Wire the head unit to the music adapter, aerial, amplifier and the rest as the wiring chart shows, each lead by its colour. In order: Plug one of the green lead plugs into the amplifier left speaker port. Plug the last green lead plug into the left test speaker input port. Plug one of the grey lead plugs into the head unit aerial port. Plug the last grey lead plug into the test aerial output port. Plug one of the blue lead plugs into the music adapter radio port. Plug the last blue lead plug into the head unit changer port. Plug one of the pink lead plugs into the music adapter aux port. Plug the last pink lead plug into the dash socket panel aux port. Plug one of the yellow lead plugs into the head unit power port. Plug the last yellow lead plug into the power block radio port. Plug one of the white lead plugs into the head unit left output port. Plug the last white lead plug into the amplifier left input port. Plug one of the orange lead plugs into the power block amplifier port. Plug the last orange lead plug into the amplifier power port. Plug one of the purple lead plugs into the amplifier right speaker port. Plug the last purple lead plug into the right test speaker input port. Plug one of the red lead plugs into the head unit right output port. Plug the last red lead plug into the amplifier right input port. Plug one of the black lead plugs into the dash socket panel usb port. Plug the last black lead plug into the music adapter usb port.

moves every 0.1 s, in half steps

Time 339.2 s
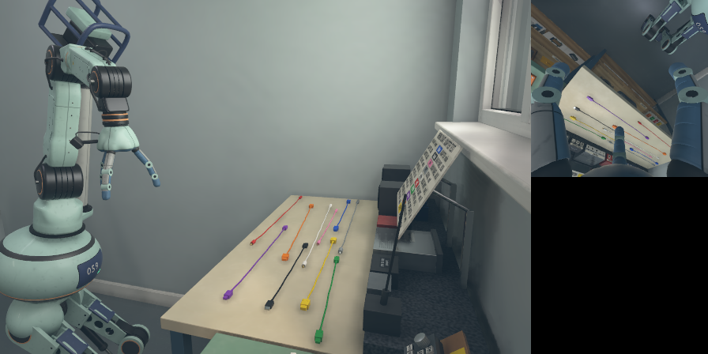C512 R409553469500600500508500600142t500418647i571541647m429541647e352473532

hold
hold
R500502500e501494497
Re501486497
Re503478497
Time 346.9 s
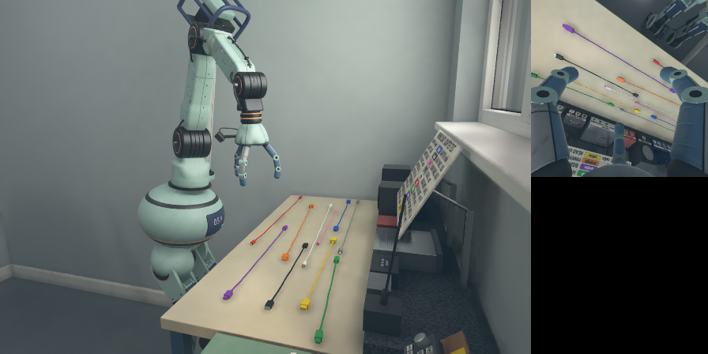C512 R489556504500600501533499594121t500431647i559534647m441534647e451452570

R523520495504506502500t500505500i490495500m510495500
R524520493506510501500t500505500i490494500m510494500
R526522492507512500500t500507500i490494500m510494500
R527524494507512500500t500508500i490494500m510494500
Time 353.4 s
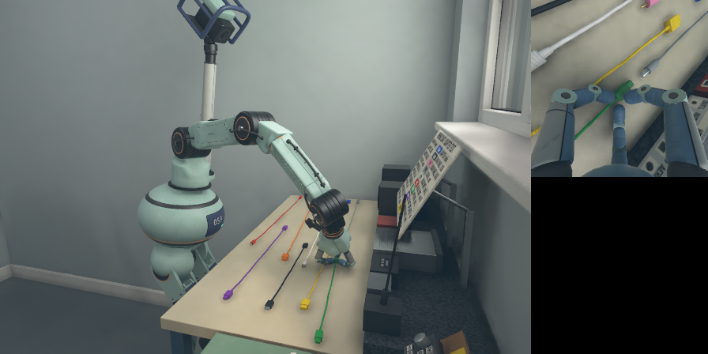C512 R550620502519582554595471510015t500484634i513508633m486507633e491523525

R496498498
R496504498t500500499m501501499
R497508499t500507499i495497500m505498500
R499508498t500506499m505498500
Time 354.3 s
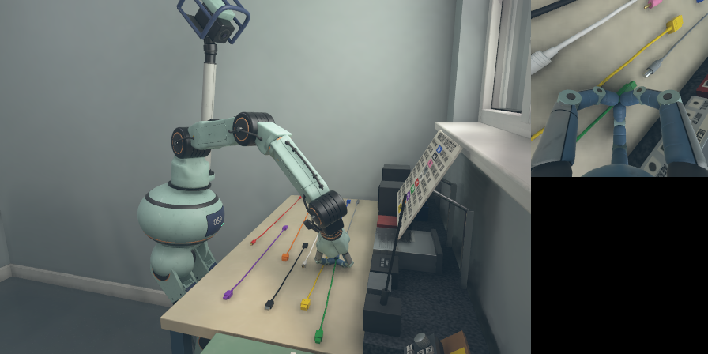C512 R549621501520582554595471510004t500490633i508505632m491506634e491523524

R503502501t500505497i494496496m507496495
R502488499t500505497i495497497m507496495
R500468500499500498500t500506497m507495495
R499450503498504497500t500505497
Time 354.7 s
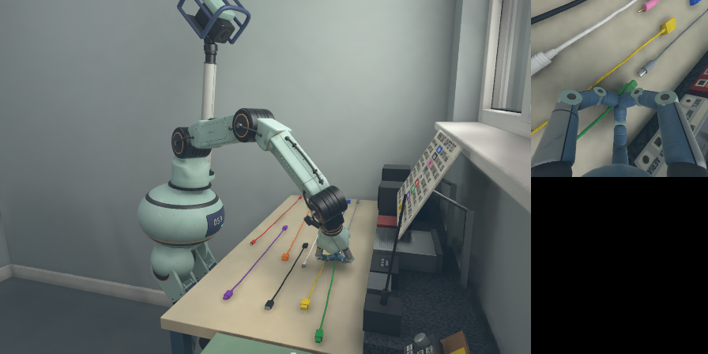C512 R549617501521582553595470509001t500491633i506503631m492506633e490521525

R501438509498508497500
R509430528501518497500
R515432552503528498500
R521452582506534501500
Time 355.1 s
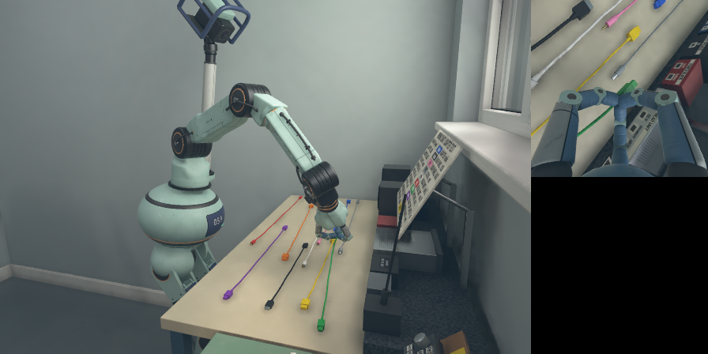C512 R552603509531581549595468493001t500491633i506503631m492506633e488502530

R526474608509536503500
R530490617509538506500
R531496619506538508500t500506496i495497497m508494494
R529498623504538509500t500507495i494497496m509494493
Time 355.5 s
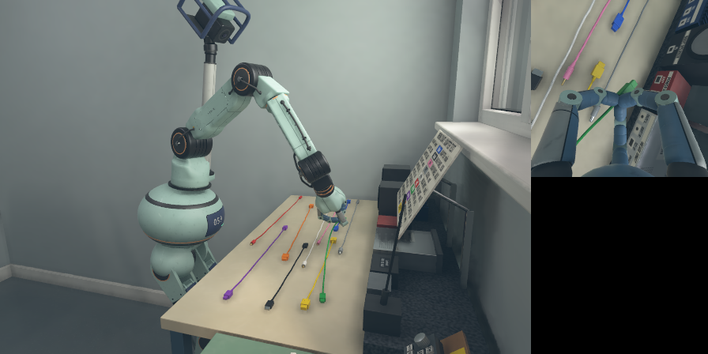C512 R558601535540581543590474465001t500491633i506503631m492506633e489487545

R529498623503536508500i493496495m510493492
R530500622500536507500
R529500620497534509500
R529498620496532508500
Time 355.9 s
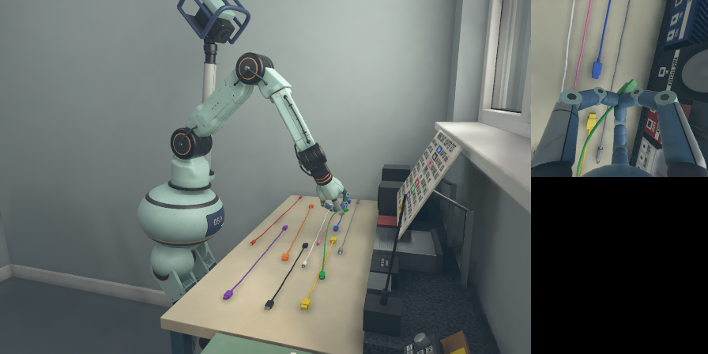C512 R564601562545584530579479442001t500491633i505503631m492506633e491477562

R530498622494532506500i494497496m508494493
R530498624492532506500t500505496i495498497m507495494
R529498623492530506500t500506496i495497497m508494494
R529498613494528502500m507495494
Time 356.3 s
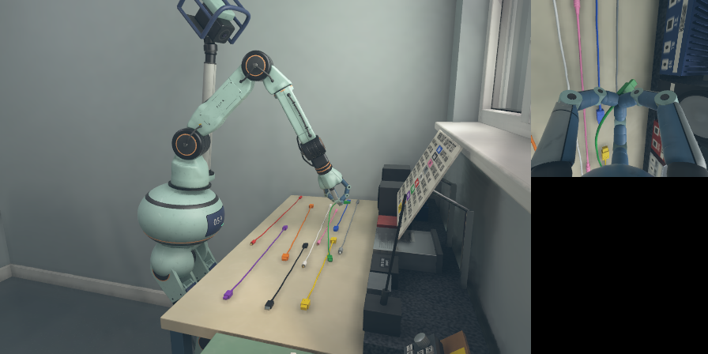C512 R570601588546587514564478426001t500491633i505503631m492506633e493473581

R530500603496524501500
R526500583496520501500
R527498566496518498500
R535502571497520495500
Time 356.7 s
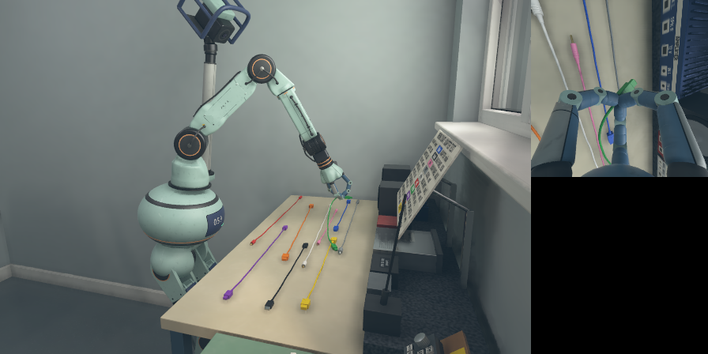C512 R575601604547588504553476419001t500491633i505503631m492506633e496475594

R552504586498526489500
R568504592498532487500
R579506589500536486500
R580512574502534484500i494497496m508494493
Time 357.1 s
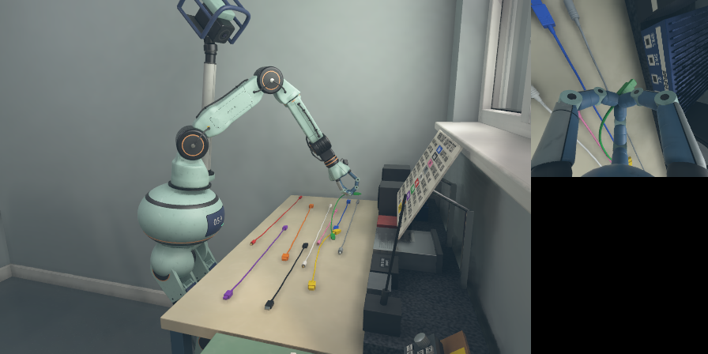C512 R591603624555583490527471408001t500491633i505503631m492506633e502484609

R579516558503534483500t500507495i493496495m509493492
R576518538504530485500t500508495m510493492
R567522518504526488500
R556522501502520489500
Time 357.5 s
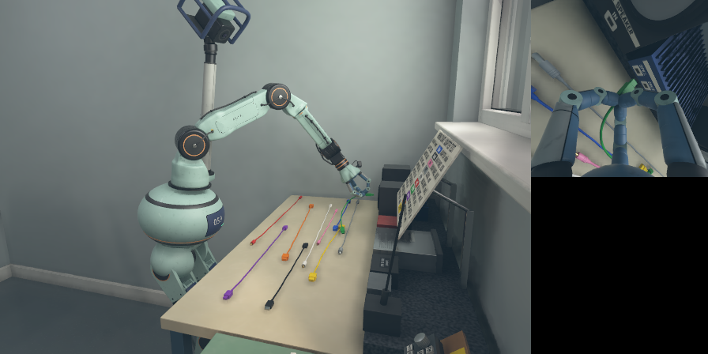C512 R606607631558578479503472404001t500491633i505503631m492506634e509499618

R545520492502510492500
R529514490501504494500
R514506493
Rt500506496i495497497m507494494
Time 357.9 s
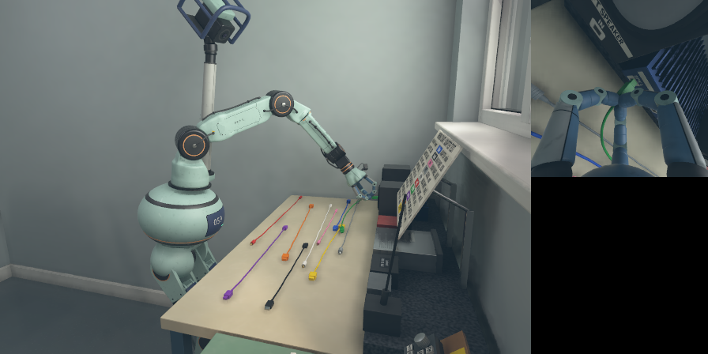C512 R611610630560577477499473404001t500491633i505503631m492506634e512506619

hold
R500500500
R502502499501500502500
R503504501502504511500
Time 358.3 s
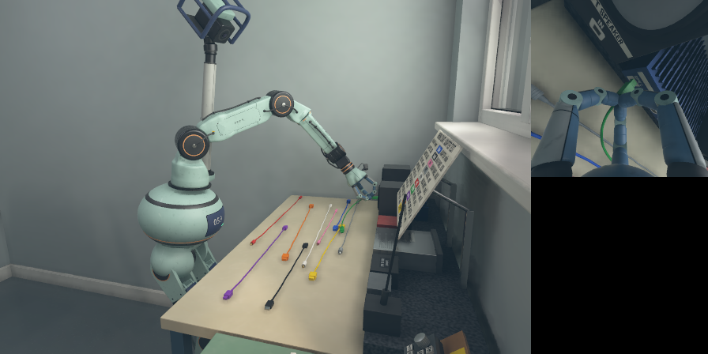C512 R611610630559578478499473404001t500491633i505503631m492506634e512506619

R503506501503504512500
R502508496502502506500
R503508493
R501508494
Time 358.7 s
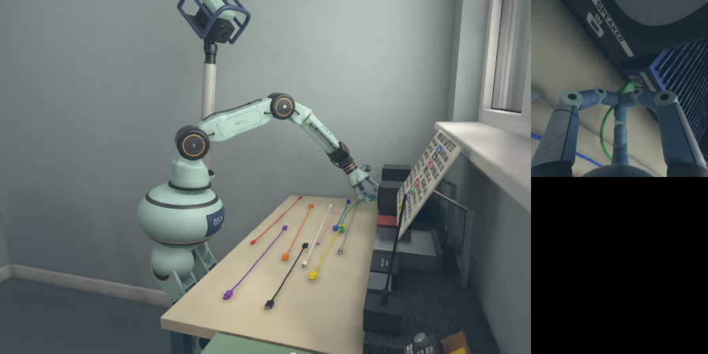C512 R612612629555580477499474403001t500491633i505503631m492506634e513509618

R501508494
R501506494
R502504496
R502504496
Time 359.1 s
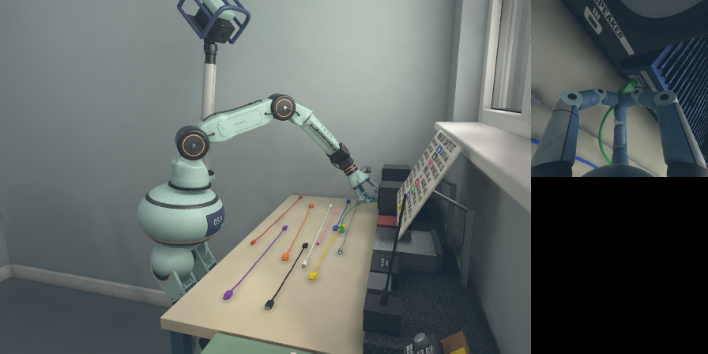C512 R612613628555580477499474403001t500491633i505503631m492506634e513509618

R504504495
R508502494
R513498494t500507495i494496496m509494493
R516496494t500508495i493496496m510493492
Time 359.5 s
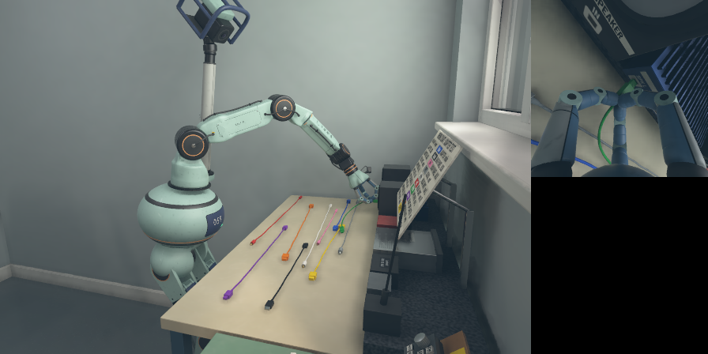C512 R612613628555581478499474403001t500491633i505503631m492505634e514510618

R520496494i493496495
R523500492t500508495
R503504498500500500500
R501504497
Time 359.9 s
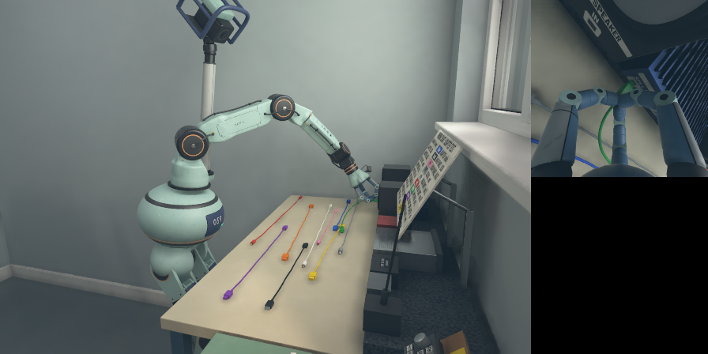C512 R613612628555581478499474403001t500490633i505502631m492505633e514510618

hold
hold
hold
hold
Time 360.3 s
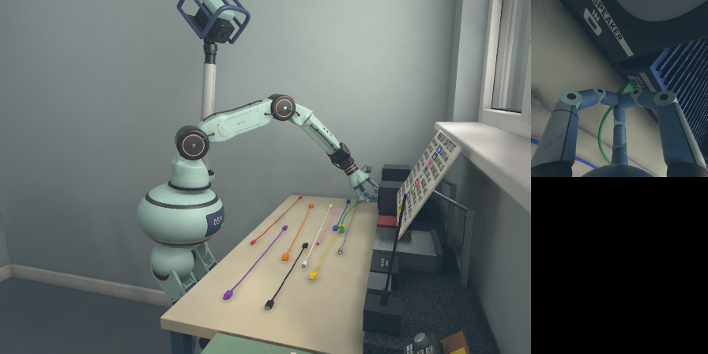C512 R613613628555581478499474403001t500490633i505503631m492505634e514510618

R501500497
R494498499
R489496505t500507495i494497496m509494493
R485494510t500506496i495497497m508495494
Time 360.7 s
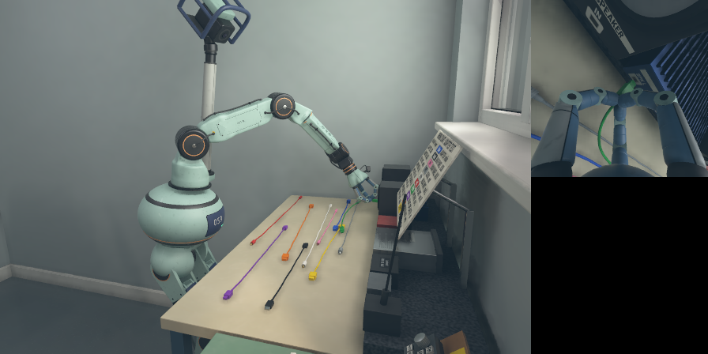C512 R611612629555581478499474403000t500491633i505503631m492505634e513508618

R486492512
R488492511
hold
R498498501
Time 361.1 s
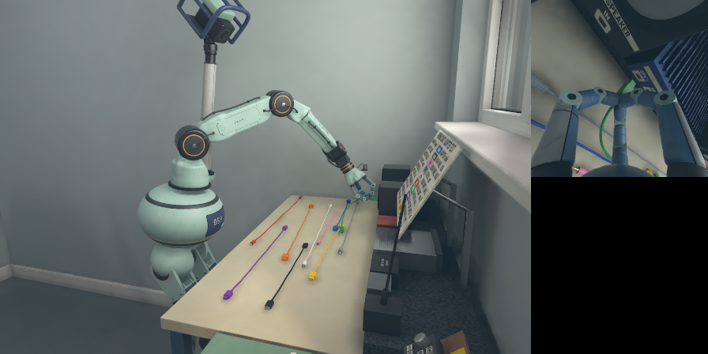C512 R609611631555581478499474403001t500491633i505503631m492505634e512506619

hold
hold
R503500501499500498500
R506500498499500496500
R511500498500498493500
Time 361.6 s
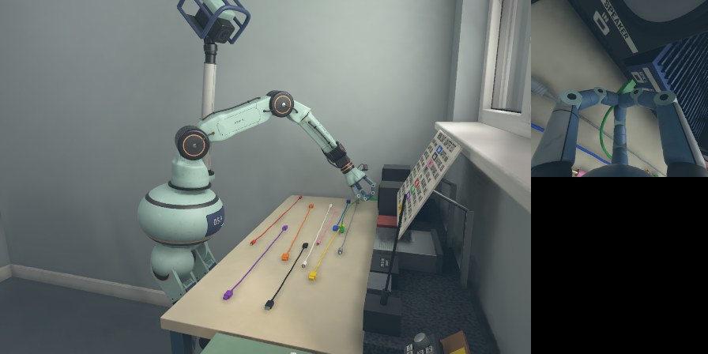C512 R610611630557579477498474404001t500491633i505503631m492505634e512506619

R509500496499498491500
R509500496498498494500
R508502497499498496500
R504506495
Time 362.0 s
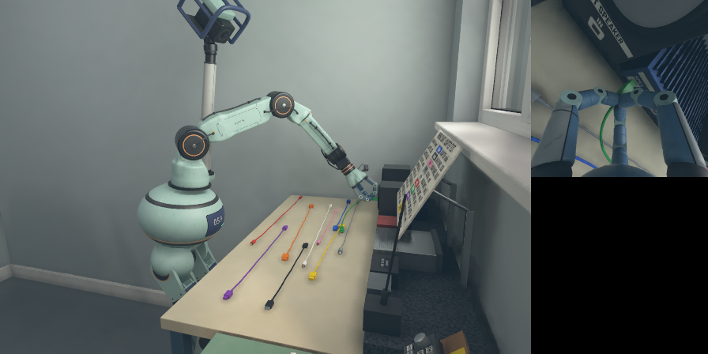C512 R612611630560577478499473404001t500491633i505503631m492505634e512507619

R501508494
R502506496
R502506496
R502506496
